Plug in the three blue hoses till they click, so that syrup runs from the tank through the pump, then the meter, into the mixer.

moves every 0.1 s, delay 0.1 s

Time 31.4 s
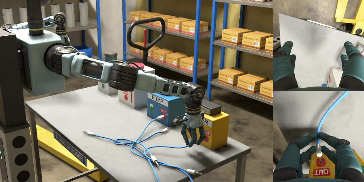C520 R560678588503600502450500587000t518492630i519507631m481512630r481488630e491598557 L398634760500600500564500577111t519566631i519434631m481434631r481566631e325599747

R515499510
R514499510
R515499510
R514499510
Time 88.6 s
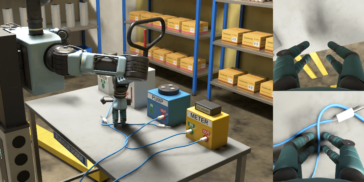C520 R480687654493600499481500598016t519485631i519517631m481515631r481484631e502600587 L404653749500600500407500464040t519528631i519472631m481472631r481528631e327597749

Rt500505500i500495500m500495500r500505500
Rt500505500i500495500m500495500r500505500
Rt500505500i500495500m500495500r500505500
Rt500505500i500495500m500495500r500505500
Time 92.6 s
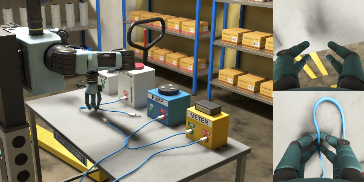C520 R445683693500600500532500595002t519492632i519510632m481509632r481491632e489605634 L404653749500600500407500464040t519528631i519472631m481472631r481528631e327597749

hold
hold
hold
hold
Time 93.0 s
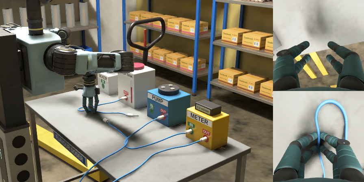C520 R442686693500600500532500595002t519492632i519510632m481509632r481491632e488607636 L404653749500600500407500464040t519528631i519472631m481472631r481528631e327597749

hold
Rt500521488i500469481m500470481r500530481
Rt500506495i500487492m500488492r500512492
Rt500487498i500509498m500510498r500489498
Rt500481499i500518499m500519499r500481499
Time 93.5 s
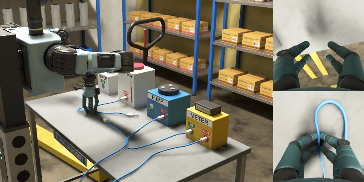C520 R442686693500600500532500595003t519491631i519510631m481510631r481491631e488608636 L404653749500600500407500464040t519528631i519472631m481472631r481528631e327597749

Rt500479500i500521500m500521500r500478500
Ri500513500m500514500r500487500
Rt500497500i500505500m500505500r500495500
hold
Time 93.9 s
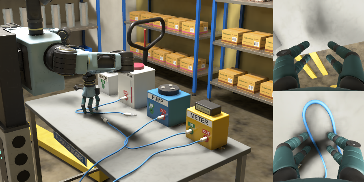C520 R442686693500600500532500595041t519470631i519527631m481528631r481472631e488608636 L404653749500600500407500464040t519528631i519472631m481472631r481528631e327597749

R500497499m500499500
R500492499
R500483499t500501500
R500473498
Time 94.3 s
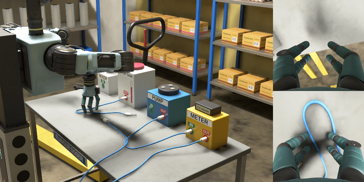C520 R442685693500600500532500595041t519471631i519528631m481528631r481471631e488607636 L404653749500600500407500464040t519528631i519472631m481472631r481528631e327597749

R503464494e507479495
R510460488
R520460476 L502500495
R531461464 L507501489
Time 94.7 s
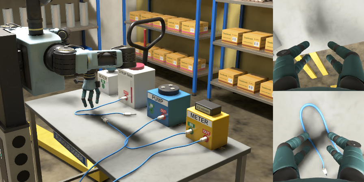C520 R444675691500600500532500595040t519472631i519528631m481528631r481471631e490602634 L404653749500600499407500464040t519528631i519472631m481472631r481528631e327597749

R540465453 L516503477501498500500
R546468445 L526505465501497500500
R549475440e520483425 L535508453500496500500
R550481437e514486418 L540509445500496500500
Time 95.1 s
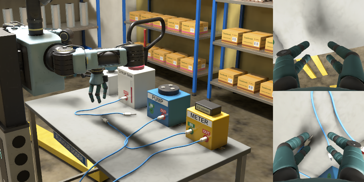C520 R454665680500600501532499595040t519472631i519528631m481528631r481471631e499595618 L408654744500600500407500463040t519528631i519472631m481472631r481528631e332595752

R550487435e506490415 L542510440499496499500e573474519
R549491434e498496412 L540510436499495499500
R549494433e489499413 L539510434499495499500
R549496432e480501415 L538510432500495499500
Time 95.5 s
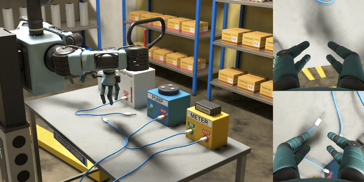C520 R472660659500600501532499595040t519472631i519528631m481528631r481471631e502592592 L422658726499600501409500458040t519528631i519472631m481472631r481528631e353588758

R549496432e473504417 L538511432500495499500
R549496432e465505422 L539511433499495499500e587497482
R549496432 L540511434499495499500e584500474
R549497432 L541511434499495499500
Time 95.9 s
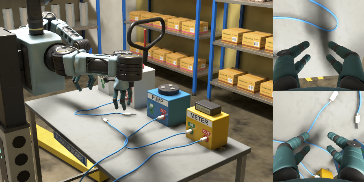C520 R488658639500600501532499595040t519472631i519528631m481528631r481471631e496592566 L435661706499600501412500453040t519528631i519472631m481472631r481528631e380583757

R548497434 L541510435499495499500
R546497435 L542510435499495499500
R541497443 L541511435499495499500
R532498454 L541511435499495498500e555514449
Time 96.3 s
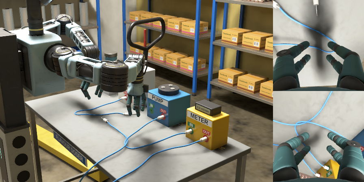C520 R504657619500600501532499595040t519472631i519528631m481528631r481471631e483595547 L448665686499600501414500449040t519528631i519472631m481472631r481528631e404585747

R521498469 L541510437499495498500e549513445
R511499482 L540510439499495498500
L535509447499496499500
L527506457499497499500
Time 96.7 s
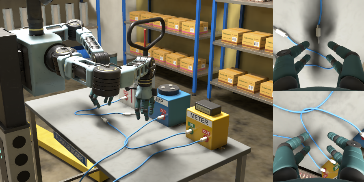C520 R511657610500600501532499595040t519472631i519528631m481528631r481471631e476596541 L461668667499600501417500444040t519528631i519472631m481472631r481528631e421589731

L517504471
L509501484
hold
hold
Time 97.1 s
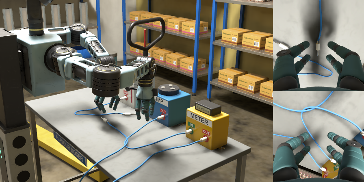C520 R511657609500600500532500595040t519472631i519528631m481528631r481471631e476596541 L467670658499600501418500442040t519528631i519472631m481472631r481528631e428593720

L500500500
hold
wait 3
R498499501 L498499502
hold
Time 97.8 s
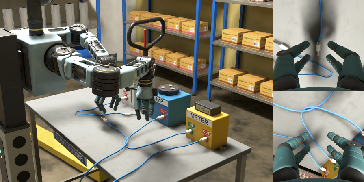C520 R511657609500600500532500595040t519472631i519528631m481528631r481471631e476596541 L468670658500600500418500442040t519528631i519472631m481472631r481528631e428593719

hold
R498499501
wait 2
L498505500500501500500t500495500i500506500m500506500r500494500
L498511500500503500500
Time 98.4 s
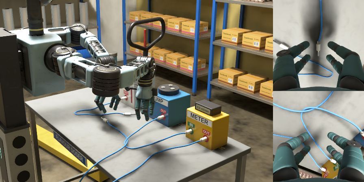C520 R511657610500600500532500595040t519472631i519528631m481528631r481471631e476596541 L468670658500600500418500442040t519528631i519472631m481472631r481528631e428593720

L497521500500506500500t500495500i500506500m500506500r500494500
L497529500500509499500t500496499i500507498m500507498r500492498
L497533500500509499500t500483494i500526490m500525490r500474490e502515494
L497534500500508499500t500493498i500511497m500511497r500489497e502514493
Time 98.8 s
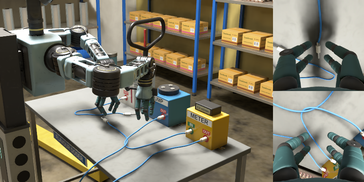C520 R511657610500600500532500595040t519472631i519528631m481528631r481471631e476596541 L467675658500600500416500446027t519522631i519478631m481479631r481521631e428596719

L497529500t500503502i500494502m500494502r500507502
L498524500500503500500
L499517500t500506502i500489503r500511503
L499512500
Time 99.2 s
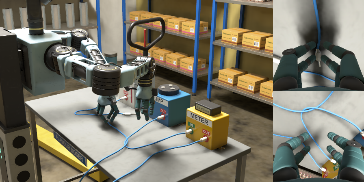C520 R511657610500600500532500595040t519472631i519528631m481528631r481471631e476596541 L467685658500600500412500452019t519519631i519484630m481484630r481516630e429600717

hold
hold
hold
Lt500495500i500504500m500505500r500495500
